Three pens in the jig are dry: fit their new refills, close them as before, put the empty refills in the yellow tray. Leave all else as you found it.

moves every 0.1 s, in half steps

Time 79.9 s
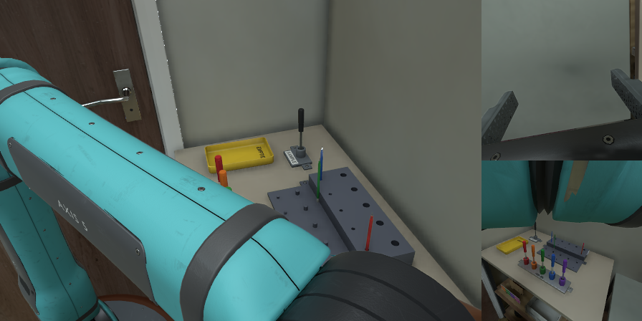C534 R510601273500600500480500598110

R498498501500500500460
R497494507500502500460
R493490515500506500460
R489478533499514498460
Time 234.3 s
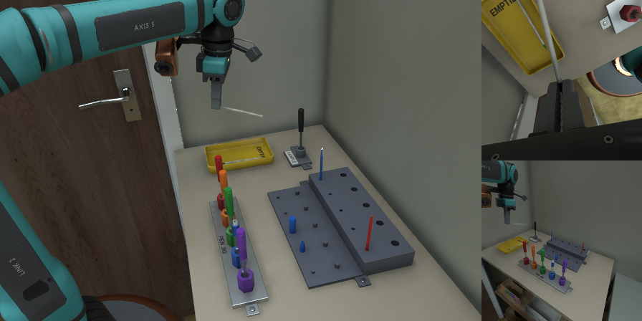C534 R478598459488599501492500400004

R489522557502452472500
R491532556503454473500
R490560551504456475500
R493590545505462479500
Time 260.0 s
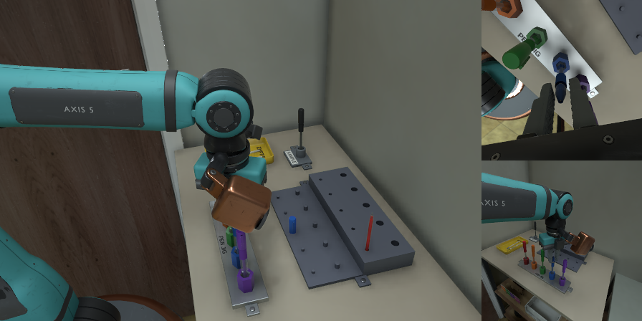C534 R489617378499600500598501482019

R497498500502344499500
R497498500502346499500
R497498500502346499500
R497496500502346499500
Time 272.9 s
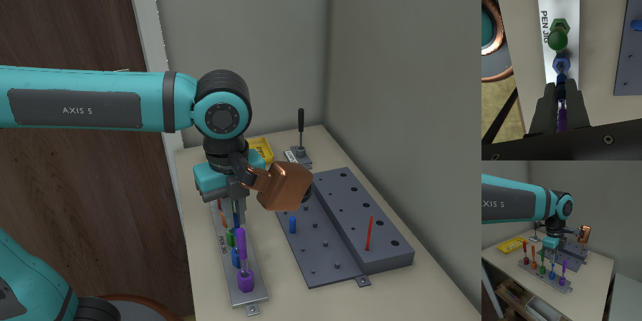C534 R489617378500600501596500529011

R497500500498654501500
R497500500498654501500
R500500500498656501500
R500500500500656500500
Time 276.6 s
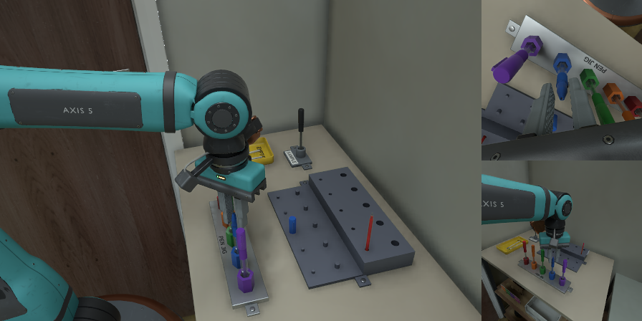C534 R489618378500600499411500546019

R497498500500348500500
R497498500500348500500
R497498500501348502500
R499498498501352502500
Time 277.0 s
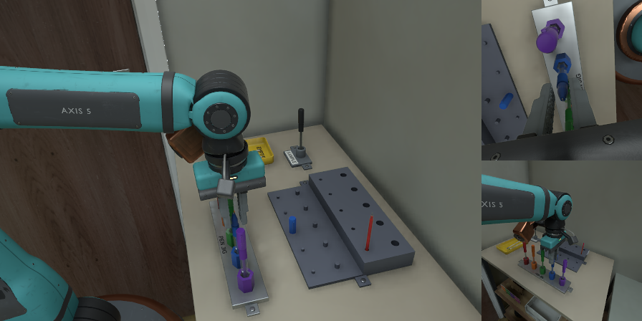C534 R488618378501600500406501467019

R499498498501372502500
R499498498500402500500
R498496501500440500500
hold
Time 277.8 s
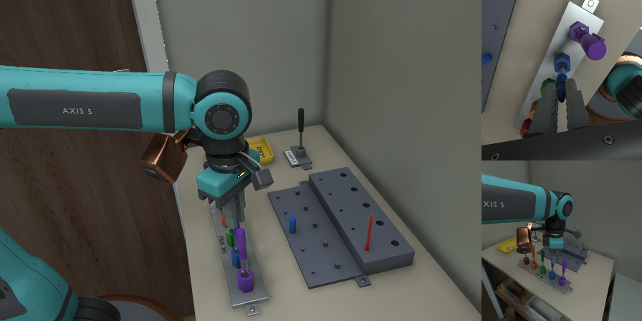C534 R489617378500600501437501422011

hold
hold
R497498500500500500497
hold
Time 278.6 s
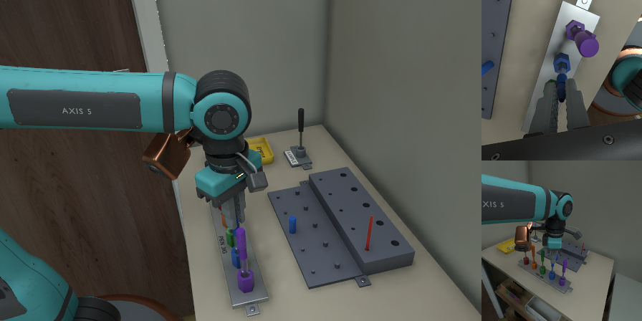C534 R489617378500600500425500433011

R497498500500618500500
R497498500500634500500
R497498500499642498500
R497498500500644500500
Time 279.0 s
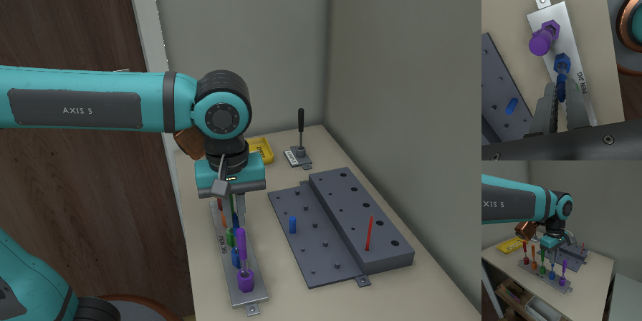C534 R489618378500600500401500487011

R498498501500646500500
R498498501502646499500
R498498501500646500500
R497498500499646498500
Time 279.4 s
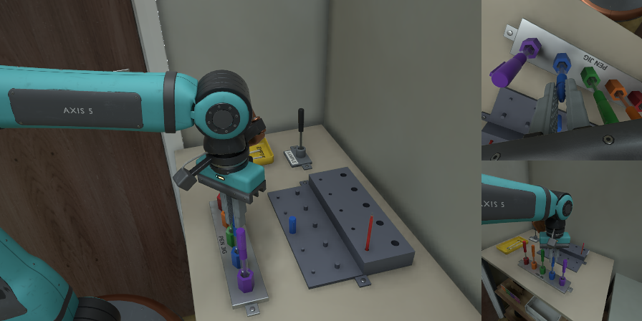C534 R489618378500600500421500561011

R497500500499644498500
R497500500499644498500
R497500500502644499500
R499500498500646500500
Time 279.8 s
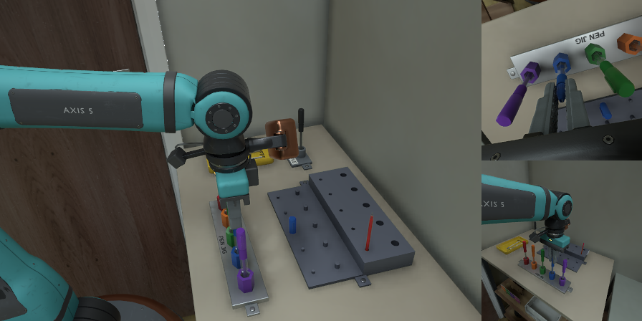C534 R488618378500600500496500600011

R499500498500646500500
R499500498499646498500
R498500501499646498500
R498500501499646498500
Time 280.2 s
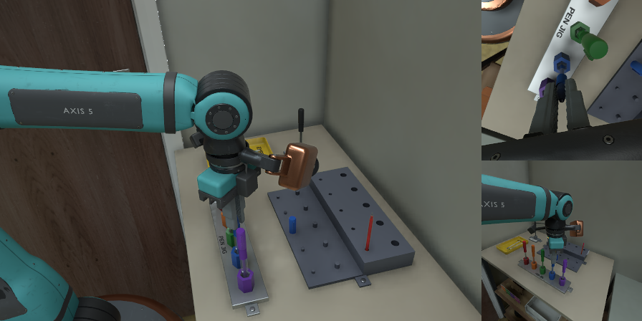C534 R489618378500600500560500580011

R498500501500642500500
R499500498500620500500
R499500498500594500500
R497500500500558500500
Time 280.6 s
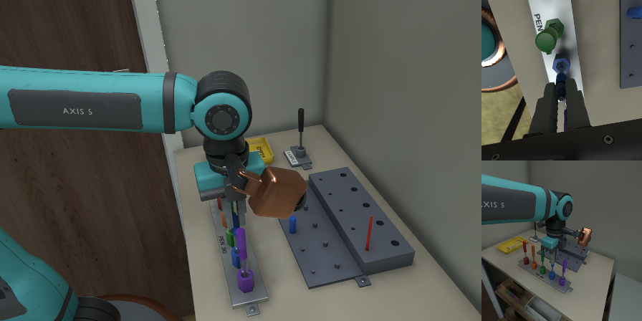C534 R489618378500600500597500524011

hold
hold
hold
hold
hold
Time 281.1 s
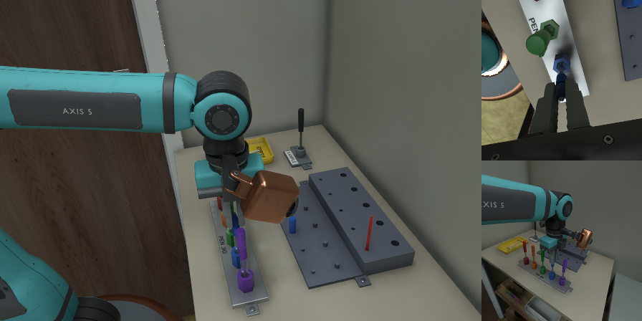C534 R488618378500600500599500511011

R498500501500500500517
hold
hold
R499498498
R499490498
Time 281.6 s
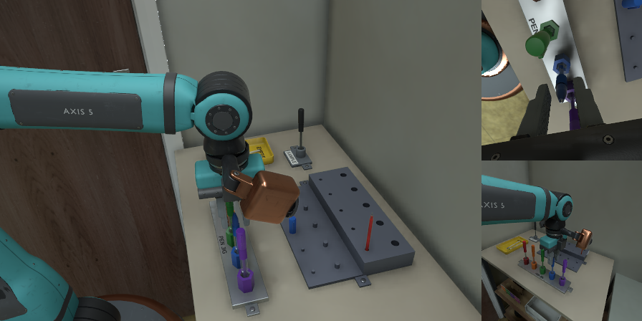C534 R489618378500600500599500511028

R499478498
R497458500
R498436501
R513426511
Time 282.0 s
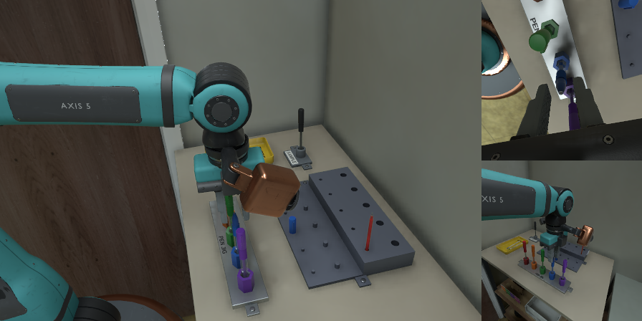C534 R489613378500600500599500511028

R537436528500496500500
R566456548500494500500
R589480567500492500500
R601508576500492500500
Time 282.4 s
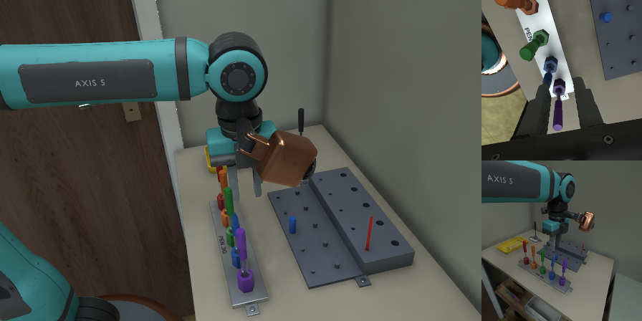C534 R497605384500600500599500514028

R603534576500490500500
R593562569
R576588559500492500500
R555608542
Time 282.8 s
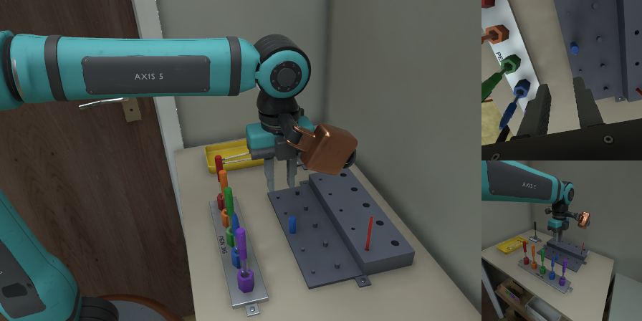C534 R512613395499600499598501518028

R534618527
R518608514
R506584505
R501554502
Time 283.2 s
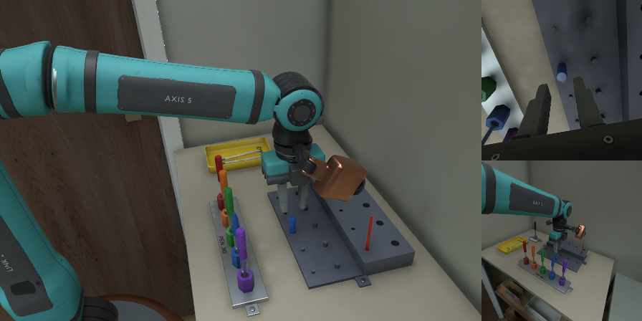C534 R516630399499600499598501520028

R497526500
R497510500
hold
hold
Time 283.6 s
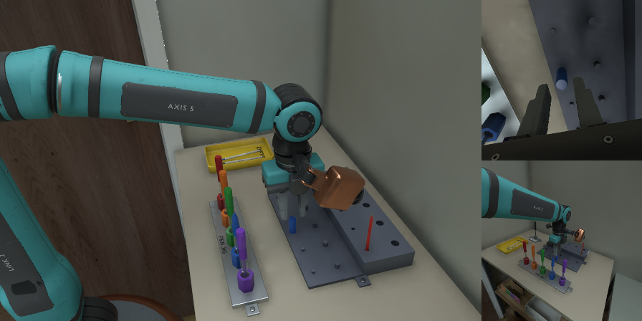C534 R516634399499600500598501520028

hold
R498508501
R498518501
R498532501
R497538500
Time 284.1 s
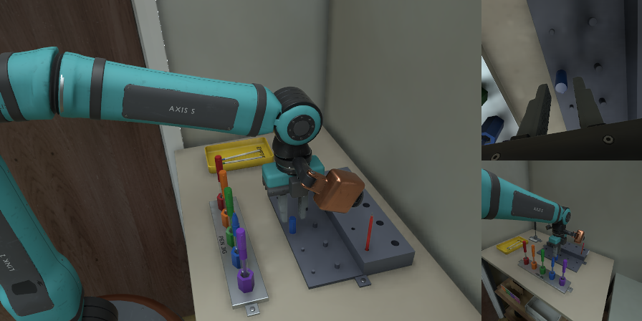C534 R517636399500600500598501520028

R497540500
R499534498
R499524498
hold
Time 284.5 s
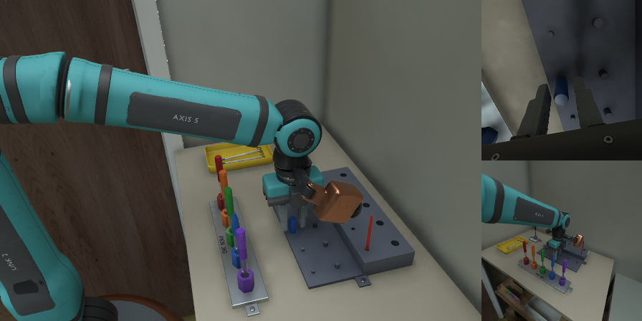C534 R516642399499600500598501519028

hold
R498498501502500499481
R498498501
hold
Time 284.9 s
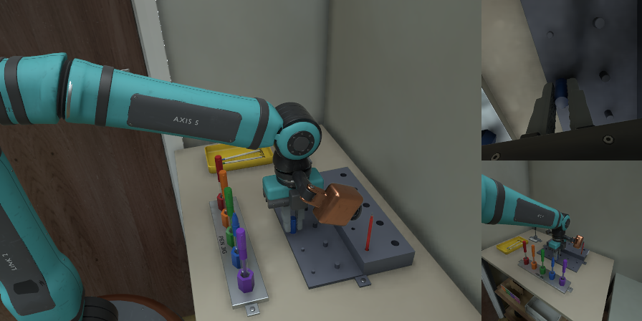C534 R516643399500600500598500519014

hold
hold
R497498500500500500504
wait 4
R499486498
R499470498
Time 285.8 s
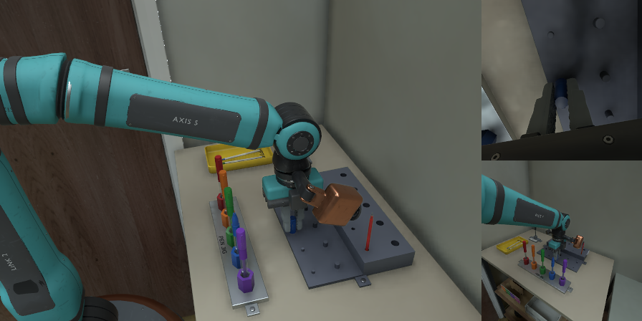C534 R516642399500600500598500519014

R499438498
R497410500
R492384496
R487370492
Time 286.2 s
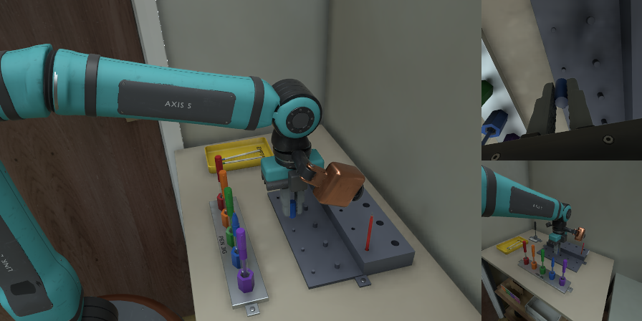C534 R516631399500600500598500519014

R476364483
R461368473
R444380459
R424398446
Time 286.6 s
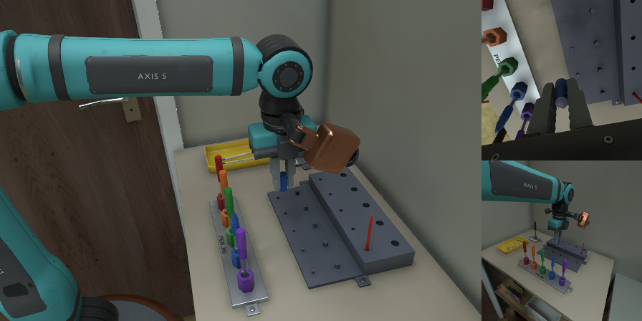C534 R510609394500600500598500519014

R408426433
R398454425
R398486425
R405510432
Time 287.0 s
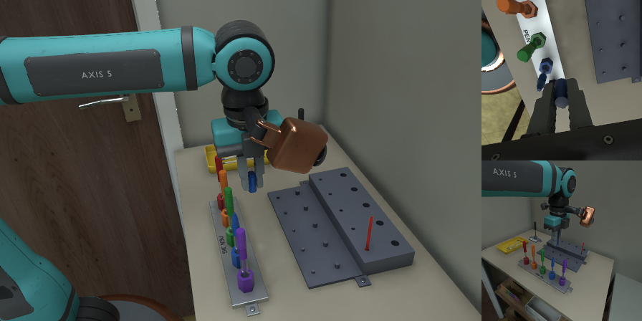C534 R495602383500600501598500519014

R431526451
R457532471
R481526487
hold
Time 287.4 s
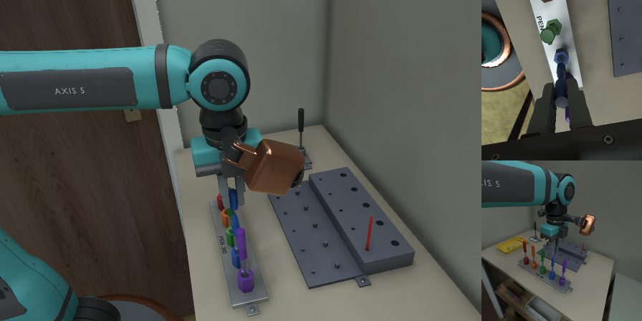C534 R489607378500600500598500519014

hold
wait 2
R497508500
R498518501
R498528501
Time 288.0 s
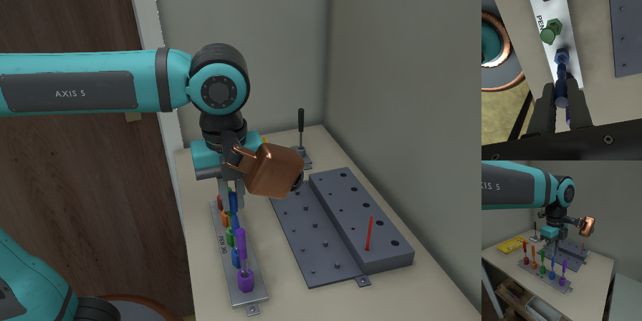C534 R488608378500600500598500519014

R498530501
R497528500
R497526500
R497524500
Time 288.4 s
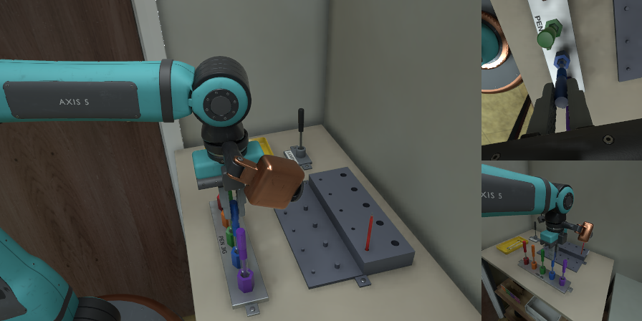C534 R488612378500600500598500519014

R497522500
hold
hold
hold
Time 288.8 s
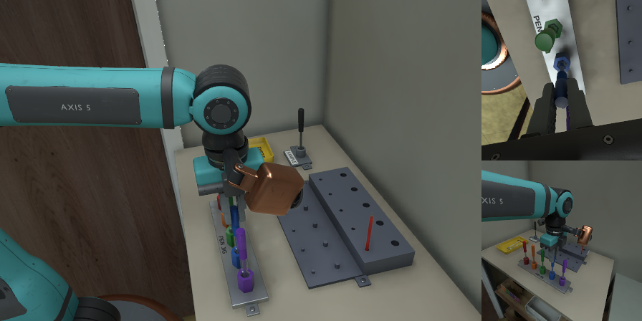C534 R488616378500600500598500519014

R499508498
R499514498
R499518498
R498522501
R498524501
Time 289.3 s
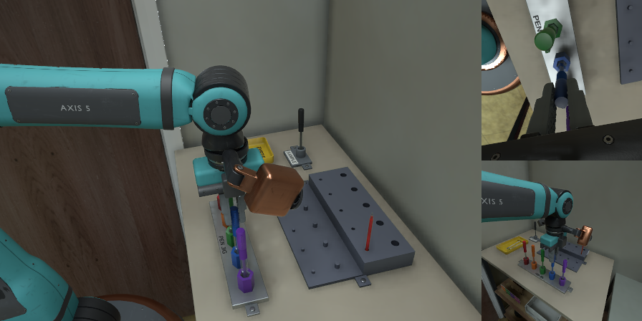C534 R488616378500600500598500519014

R498528501
hold
hold
R500518500
R500508500
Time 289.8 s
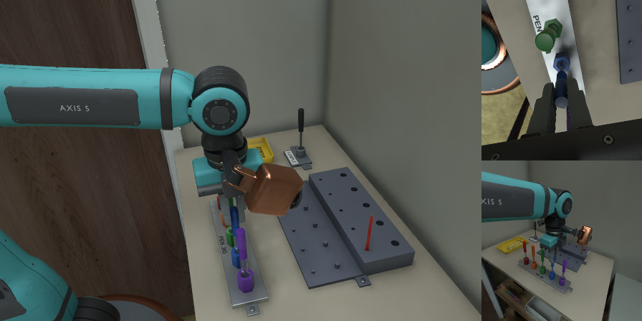C534 R488616378500600500598500520014

R500500500
R500496500
hold
R497494500500500500500
hold
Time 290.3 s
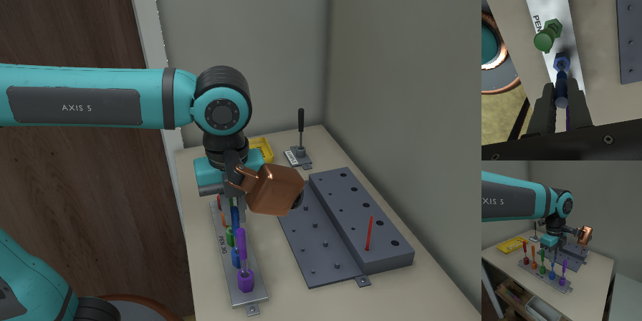C534 R488616378500600500598500520014

hold
hold
R498494501500500500516
hold
hold
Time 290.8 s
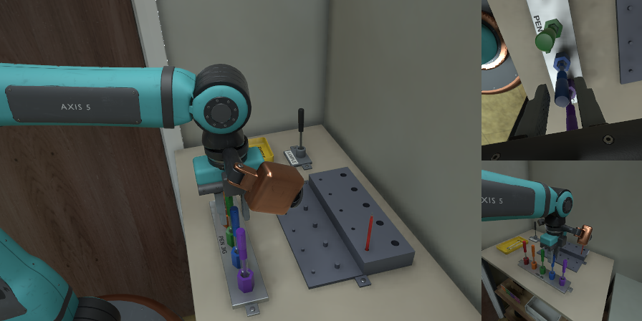C534 R488615378500600500598500520030

hold
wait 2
R497486500
R497470500
R496444505
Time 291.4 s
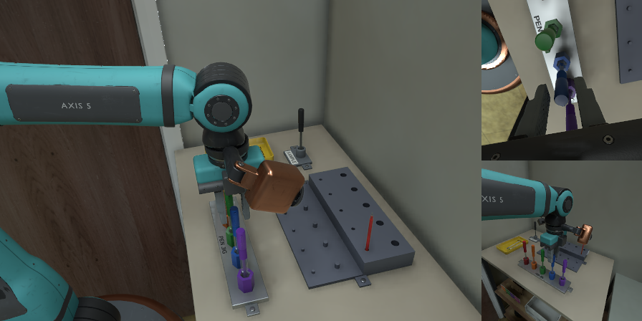C534 R488614378500600500598500520030

R493430515
R488434548
R480450586
R473470620
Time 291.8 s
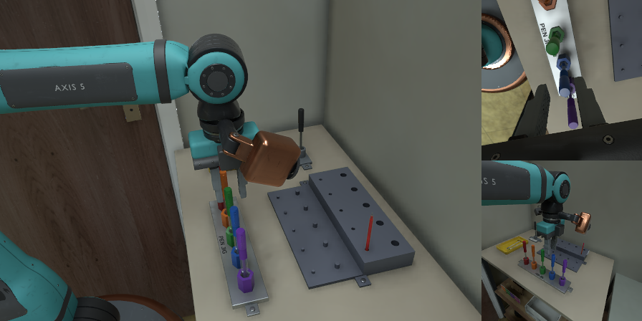C534 R487605384500600500598500520030

R468484638
R466494645
R466500645
R469512632
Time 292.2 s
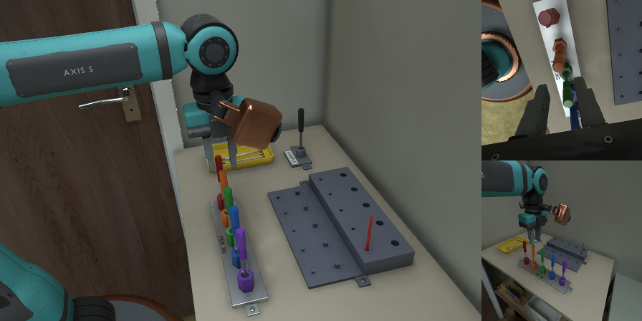C534 R483603405500600499598500520030

R472524613
R481546577
R489562543
R494564516
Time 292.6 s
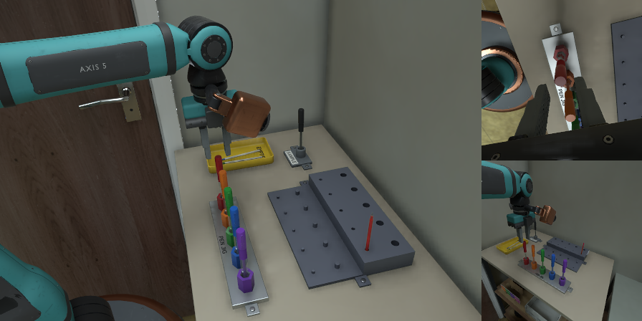C534 R480608420500600499598500520030

R495554503
R496534501
hold
hold
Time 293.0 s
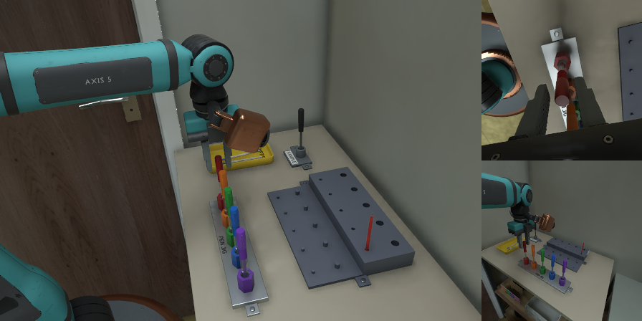C534 R479615420500600500598500520030

R500500500500500500479
hold
hold
R497498500
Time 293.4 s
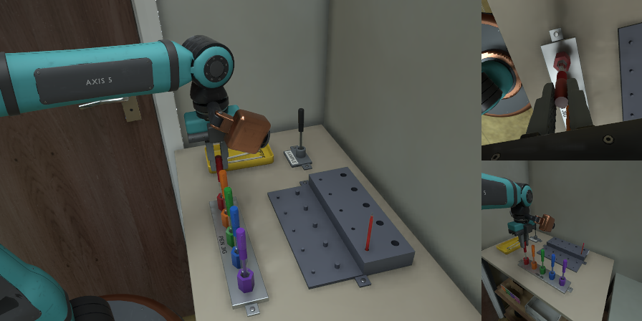C534 R480616420500600500598500520014

hold
R497498500500500500495
hold
hold
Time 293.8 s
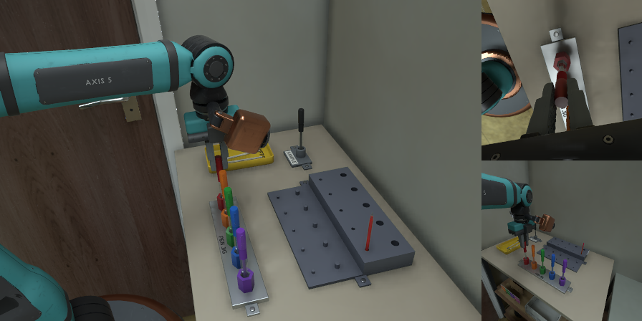C534 R480616420500600500598500520014

hold
hold
R497490500
R497480500
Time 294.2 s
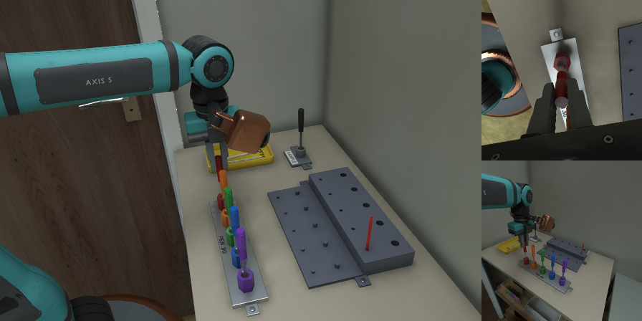C534 R480615420500600500598500520014

R497460500
R502444499
R512430496
R529428492
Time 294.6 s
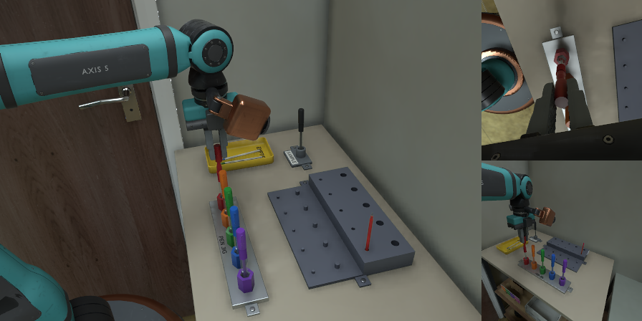C534 R480607420500600500598500520014

R566442485
R598466479
R623498473
R630526472
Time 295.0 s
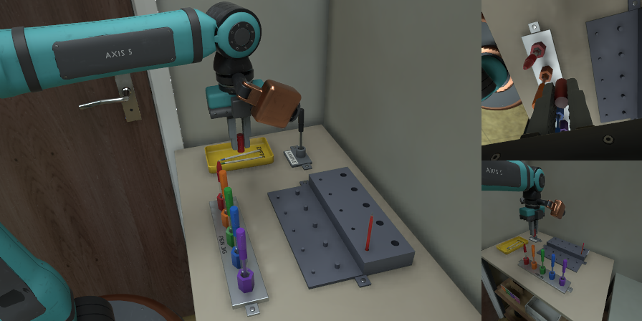C534 R495602417499600500598501520014

R620558471
R603586476
R577612480
R554630486
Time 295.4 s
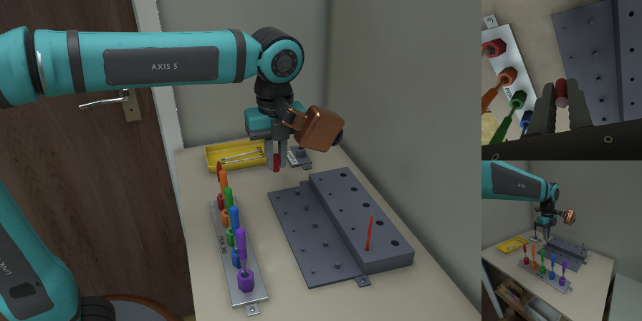C534 R511615414499600500598501520014

R530636491
R515632497
R504612499
R499586498
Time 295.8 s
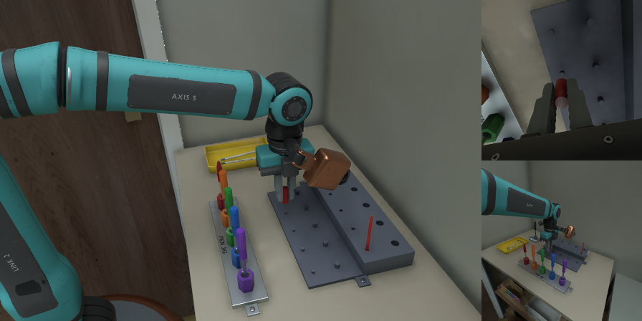C534 R514636413499600500598501520014

R499560498
R499542498500500500514
R499524498
hold
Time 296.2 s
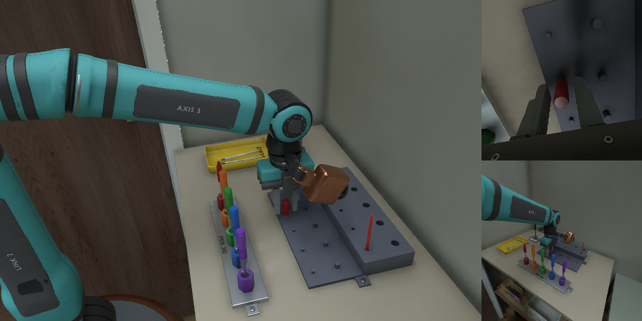C534 R514643413499600500598501520028

R497502500
hold
hold
R497484500
R499466498
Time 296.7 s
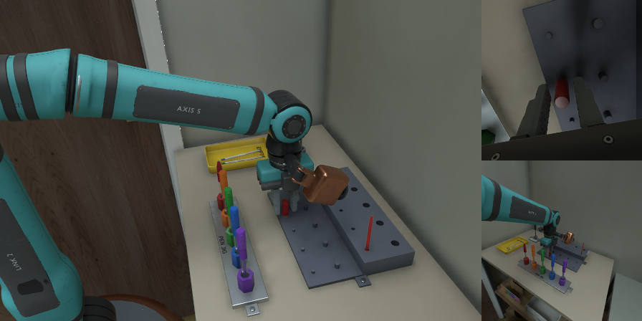C534 R514642413499600500598501520028

R499432498
R497402500
R491376501
R481364504500502500500
